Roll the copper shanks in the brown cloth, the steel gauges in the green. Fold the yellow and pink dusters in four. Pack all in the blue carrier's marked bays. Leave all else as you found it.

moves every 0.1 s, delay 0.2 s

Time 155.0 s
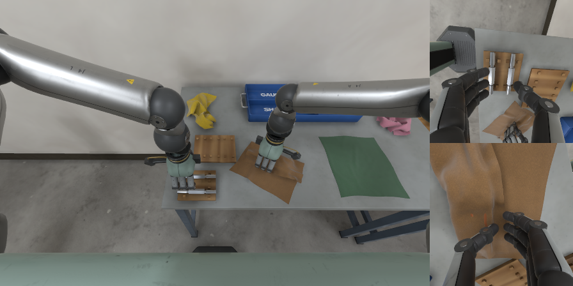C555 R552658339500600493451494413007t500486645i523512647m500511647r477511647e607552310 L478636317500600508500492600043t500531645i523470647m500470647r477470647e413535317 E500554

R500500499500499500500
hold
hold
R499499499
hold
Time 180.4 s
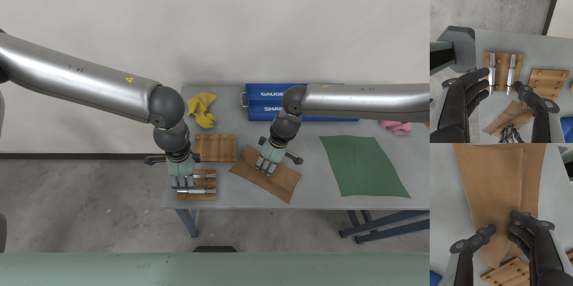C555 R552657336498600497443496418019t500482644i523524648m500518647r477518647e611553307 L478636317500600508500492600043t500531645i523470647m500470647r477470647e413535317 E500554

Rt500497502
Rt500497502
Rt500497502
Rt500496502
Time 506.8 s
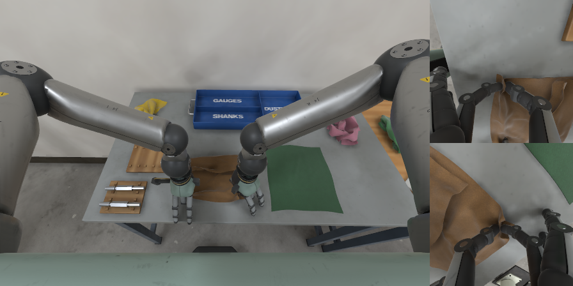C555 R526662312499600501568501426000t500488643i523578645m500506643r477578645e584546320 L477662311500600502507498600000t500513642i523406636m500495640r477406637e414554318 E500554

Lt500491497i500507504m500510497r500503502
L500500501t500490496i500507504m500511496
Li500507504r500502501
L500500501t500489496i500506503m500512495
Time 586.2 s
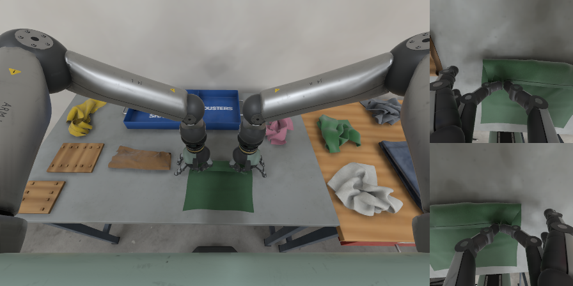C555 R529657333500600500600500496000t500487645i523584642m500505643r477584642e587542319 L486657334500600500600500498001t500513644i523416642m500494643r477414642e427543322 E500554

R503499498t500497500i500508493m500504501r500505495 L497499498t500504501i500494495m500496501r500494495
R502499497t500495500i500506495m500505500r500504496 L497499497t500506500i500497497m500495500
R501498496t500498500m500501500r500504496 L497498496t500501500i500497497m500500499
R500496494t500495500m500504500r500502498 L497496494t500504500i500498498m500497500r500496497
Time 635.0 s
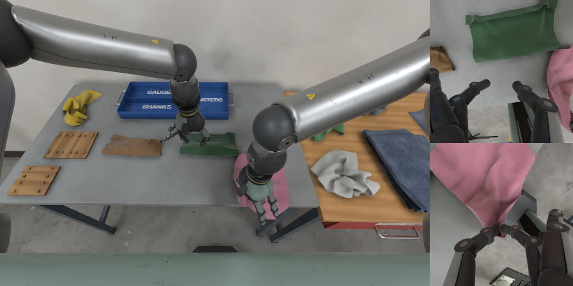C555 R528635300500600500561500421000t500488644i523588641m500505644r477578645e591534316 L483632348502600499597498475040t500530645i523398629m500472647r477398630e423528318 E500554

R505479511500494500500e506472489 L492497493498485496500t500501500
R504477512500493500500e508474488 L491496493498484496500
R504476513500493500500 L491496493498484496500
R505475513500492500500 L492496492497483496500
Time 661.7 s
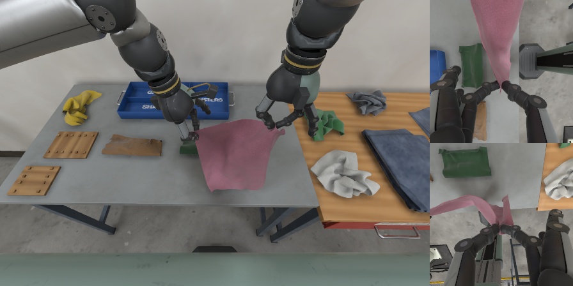C555 R537579322499600500600501500000t500489643i523588641m500505644r477578645e601490284 L489594327529596500489503401000t500509644i523423646m500493646r477422645e399535310 E500554

R501502499 L496496497501507504500e503482498
R501504499 L495495496501509505500m500521489e506476497
R501505499 L494494496502511506500e507474496
R500505499 L493493495502513507500e509473496
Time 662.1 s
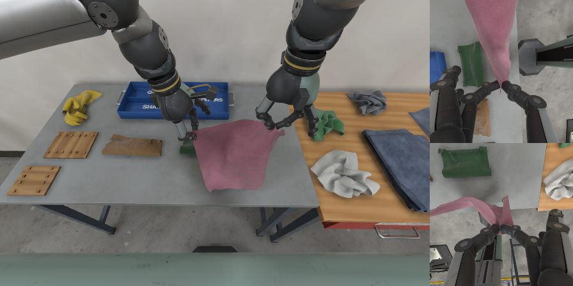C555 R537580322499600500600501500000t500489643i523588641m500505644r477578645e602490285 L487593326524597499481503402000t500509644i523423646m500493646r477422645e400531309 E500554

R500506499 L493492495502515507500e511472495
R500506499 L492492495502515508500e512471494
R501506499500499499500 L492492495502515508500e513471493
R501506499 L492492495502514507500e512473492
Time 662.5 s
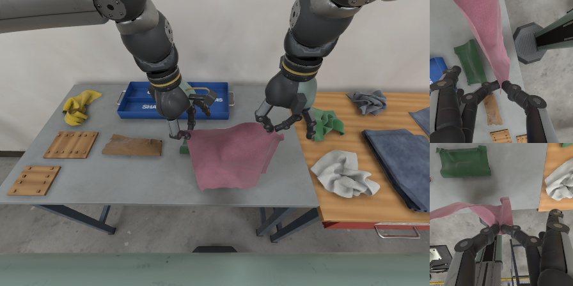C555 R538583322500600500600500500000t500489643i523588641m500505644r477578645e602491286 L484590325514599498461503408000t500509644i523423646m500493646r477422645e403519307 E500554

R500505499500500500500 L493494495502512506500e511476492
R500504499 L494495495502510505500e510478491
R500503499 L496496497501508504500e509483493
L497497497501505503500e507489495
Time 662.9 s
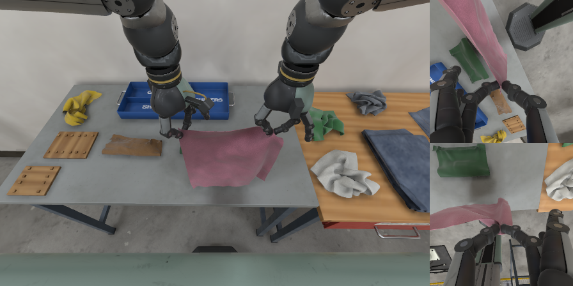C555 R538586322500600500600500500000t500489643i523588641m500505644r477578645e601492287 L480587323503600499444501417000t500509644i523423646m500493646r477422645e408507304 E500554

hold
L499499499
hold
hold
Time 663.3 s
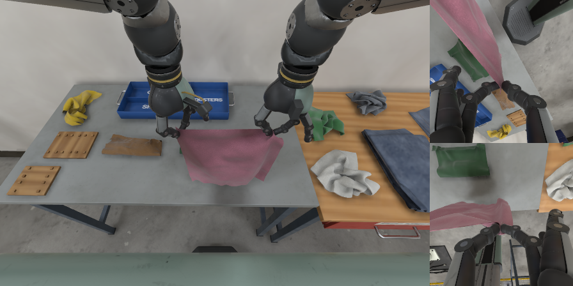C555 R538586323500600500600500500000t500489643i523588641m500505644r477578645e601492288 L479586323500600500439500421000t500509644i523423646m500493646r477422645e410501301 E500554

hold
hold
hold
hold
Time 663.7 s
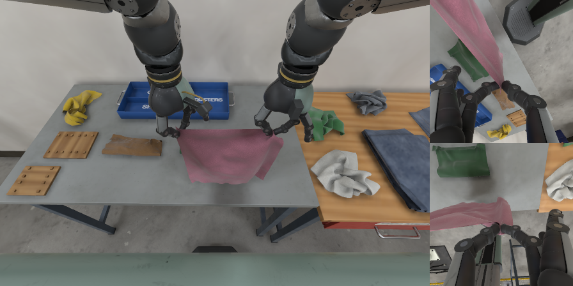C555 R538586322500600500600500500000t500489643i523588641m500505644r477578645e601492288 L479586323500600500439500421000t500509644i523423646m500493646r477422645e410501301 E500554

hold
hold
hold
hold
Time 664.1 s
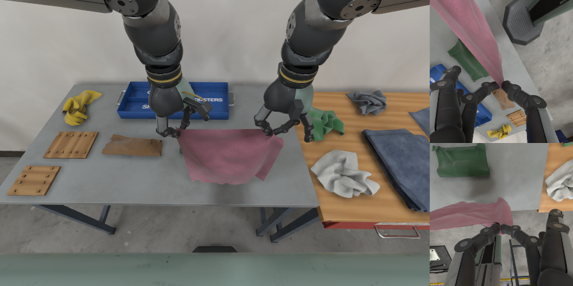C555 R538586322500600500600500500000t500489643i523588641m500505644r477578645e601492288 L479586323500600500439500421000t500509644i523423646m500493646r477422645e410501301 E500554

hold
hold
hold
hold
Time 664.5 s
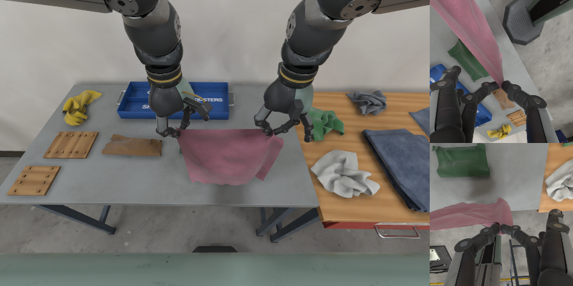C555 R538586322500600500600500500000t500489643i523588641m500505644r477578645e601492288 L479586323500600500439500421000t500509644i523423646m500493646r477422645e410501301 E500554

hold
hold
hold
hold
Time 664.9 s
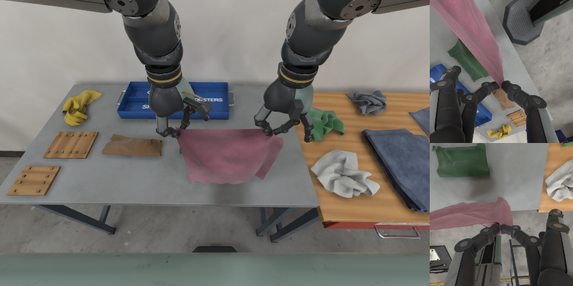C555 R538586322500600500600500500000t500489643i523588641m500505644r477578645e601492288 L479586323500600500439500421000t500509644i523423646m500493646r477422645e410501301 E500554

hold
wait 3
R500500495 L500499494e500496498
R500499490 L500499489e500492494
R499499483 L500498483e499490491
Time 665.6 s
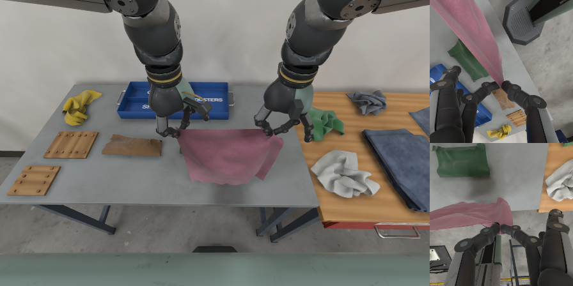C555 R538586322500600500600500500000t500489643i523588641m500505644r477578645e601492288 L479586323500600500439500421000t500509644i523423646m500493646r477422645e410501301 E500554

R499498477 L500497477e497493492
R499498475 L500497474e495496494
R499499475 L500497474e495498496
R499499477 L500497477499501499500e496498496
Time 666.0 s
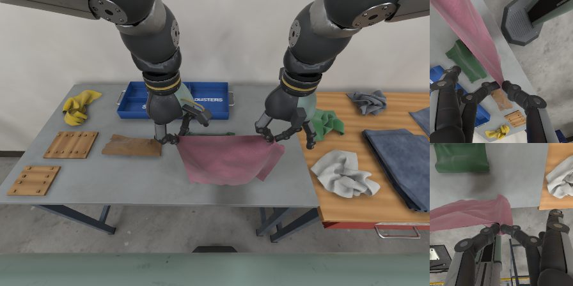C555 R538586316500600500600500500000t500489643i523588641m500505644r477578645e603492285 L479586316500600500439500421000t500509644i523423646m500493646r477422645e409497297 E500554

R500499481 L500498481
R499499488 L500499487
R499500493 L500500493
R500501497499500500500 L500501497
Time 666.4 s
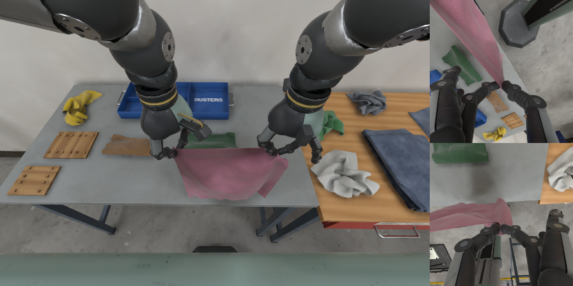C555 R537586307500600501600500500000t500489643i523588641m500505644r477578645e606492283 L480585307500600500438500422000t500509644i523423646m500493646r477422645e407496296 E500554

R500503498 L500503499
R500505499 L500505499
R500506499 L500506498
R500506499 L500506499
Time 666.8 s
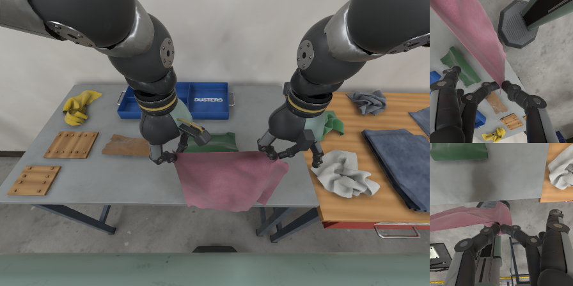C555 R537587305500600500600500500000t500489643i523588641m500505644r477578645e606492283 L480586305500600500438500421000t500509644i523423646m500493646r477422645e407497296 E500554

R499507499 L499507500
R499509503 L499509503
R500510507 L499511506
R500512510 L500512510
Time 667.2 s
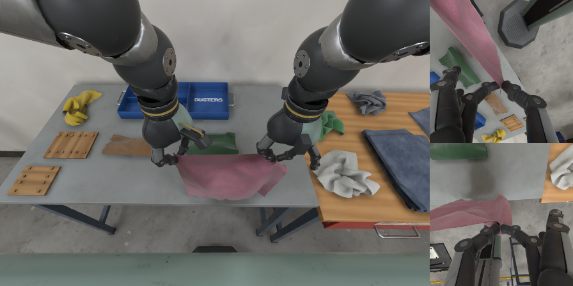C555 R537590305500600500600500500000t500489643i523588641m500505644r477578645e605493285 L480589306500600500438500422000t500509644i523423646m500493646r477422645e408498298 E500554

R500513512e494505510 L500513512
R500513513 L500514513
R500513513 L500514513
R499513513 L499513513
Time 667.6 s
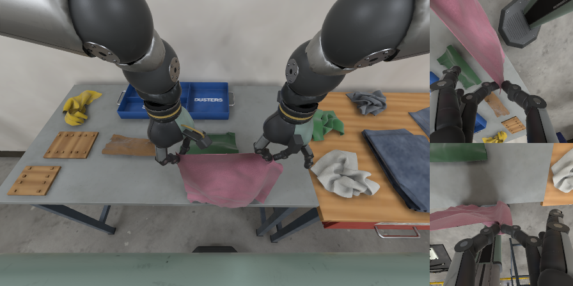C555 R537595310500600499600500500000t500489643i523588641m500505644r477578645e604496289 L480595310500600499438500421000t500509644i523423646m500493646r477422645e409502301 E500554

R499512512 L499512513
R500511511 L500512512
R500511511 L500512511
R500511512 L500511511e505504505
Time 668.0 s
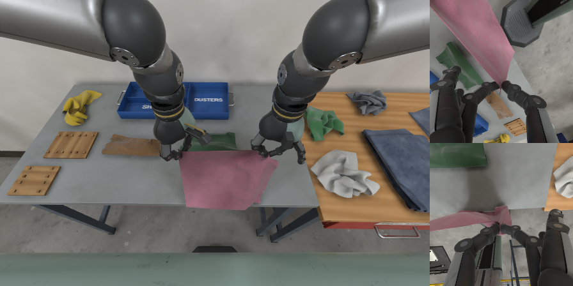C555 R537601316500600499600500500000t500489643i523588641m500505644r477578645e602499294 L480601316500600499438500422000t500509644i523423646m500493646r477422645e410506304 E500554

R500511511 L500510512
R500511511 L500510512
R500511512 L499511511
R499510512 L499511512
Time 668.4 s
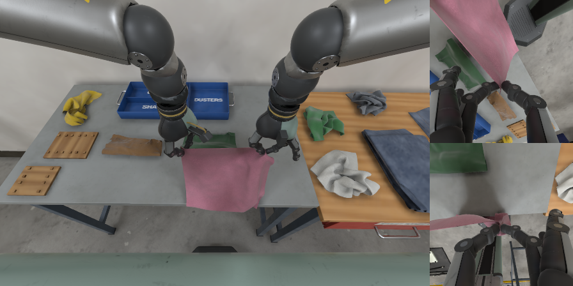C555 R537607322500600499600500500000t500489643i523588641m500505644r477578645e600502298 L480606322500600499438500422000t500509644i523423646m500493646r477422645e412508306 E500554

R499510512501500500500 L500511512
R500510512 L500511512
R500511512e493505507 L499510512
R499511513 L500511513
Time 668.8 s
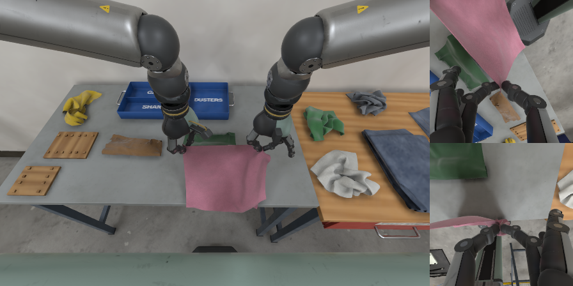C555 R537612328500600500600500500000t500489643i523588641m500505644r477578645e598505301 L480611327500600499438500422000t500509644i523423646m500493646r477422645e414512309 E500554

R499511514 L500511514
R500512515 L500512515e505513508
R500513516 L500514516
R499513517e495517511 L500514517
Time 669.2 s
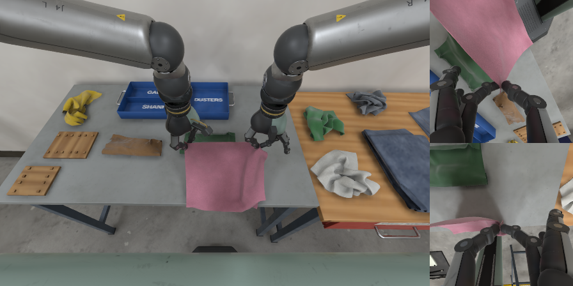C555 R537617334500600500600500500000t500489643i523588641m500505644r477578645e595508304 L480616334500600499438500422000t500509644i523423646m500493646r477422645e415515311 E500554

R500513517e498521511 L499513516
R500512515e496518510 L500512515
R500511514 L500512514
R500510512 L500510512
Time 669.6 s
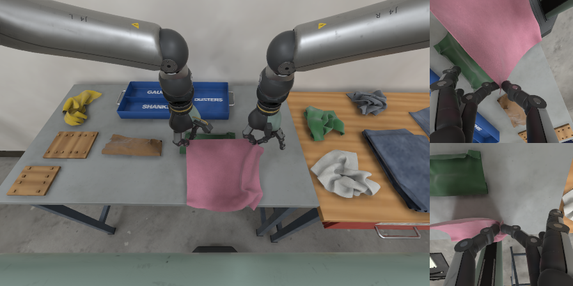C555 R537623342500600500600500500000t500489643i523588641m500505644r477578645e593514308 L480622341500600499438499422000t500509644i523423646m500493646r477422645e418520314 E500554

R500508510 L499508510
R499506507 L499505507
R499503504 L500503504
L500501501
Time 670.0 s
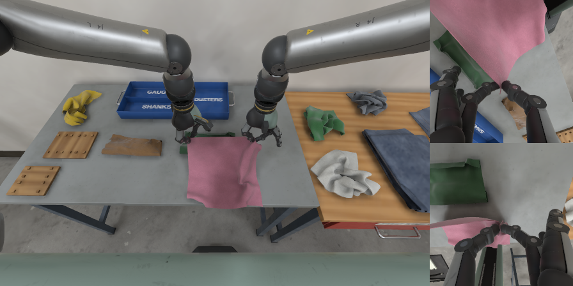C555 R537628348500600500600500500000t500489643i523588641m500505644r477578645e591518311 L480627347500600499438499421000t500509644i523423646m500493646r477422645e420524316 E500554

hold
hold
hold
hold
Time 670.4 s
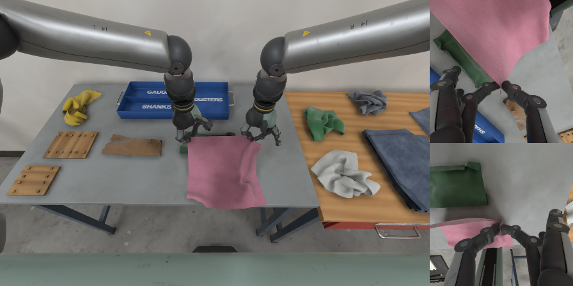C555 R537629349500600500600500500000t500489643i523588641m500505644r477578645e590519312 L480628349500600499438500422000t500509644i523423646m500493646r477422645e421524316 E500554

R499499499
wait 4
R500494496 L500494496
R500488493 L500488493
R500479488 L500479488501499501500
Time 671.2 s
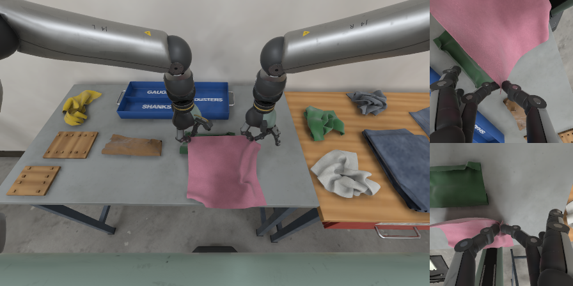C555 R537629349500600500600500500000t500489643i523588641m500505644r477578645e590519312 L480628349500600499438500422000t500509644i523423646m500493646r477422645e421524316 E500554

R501472484 L500472484e496482493
R501467481 L500467481e494479490
R501466480 L500466480e493480489
R501467481499500500500 L500467480
